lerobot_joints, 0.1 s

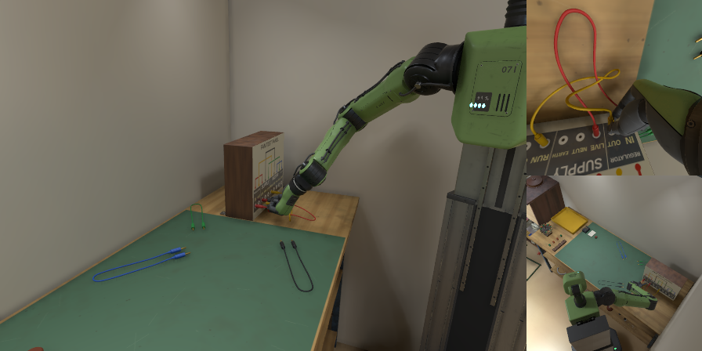R joints -40 60 106 -62 -39, 260 -583 55, 9 -97 -24, 39 25 -89, 0, tips 13 37 126, 16 57 127, 6 44 65, -10 42 58. Torso joints 768. Base. Camera 918 270 478, -57 -77 -28, -81 59 1
{"j1.pos": -39.6, "j2.pos": 59.7, "j3.pos": 105.7, "j4.pos": -61.7, "j5.pos": -39.3, "grip.pos": 0, "thumb_x.pos": 12.8, "thumb_y.pos": 36.7, "thumb_z.pos": 126.0, "index_x.pos": 16.0, "index_y.pos": 57.5, "index_z.pos": 127.1, "middle_x.pos": 6.1, "middle_y.pos": 44.1, "middle_z.pos": 65.4, "ring_x.pos": -10.1, "ring_y.pos": 41.8, "ring_z.pos": 58.2, "t1.pos": 768.4, "forward.pos": 0.0, "left.pos": 0.0, "turn_left.pos": 0.0}

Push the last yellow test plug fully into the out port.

{"j1.pos": -40.7, "j2.pos": 59.4, "j3.pos": 107.8, "j4.pos": -63.4, "j5.pos": -39.0, "grip.pos": 0, "thumb_x.pos": 15.0, "thumb_y.pos": 49.2, "thumb_z.pos": 122.6, "index_x.pos": 17.6, "index_y.pos": 45.3, "index_z.pos": 124.0, "middle_x.pos": 6.1, "middle_y.pos": 43.9, "middle_z.pos": 65.7, "ring_x.pos": -10.1, "ring_y.pos": 41.7, "ring_z.pos": 58.6, "t1.pos": 768.4, "forward.pos": -0.1, "left.pos": 0.0, "turn_left.pos": 0.0}
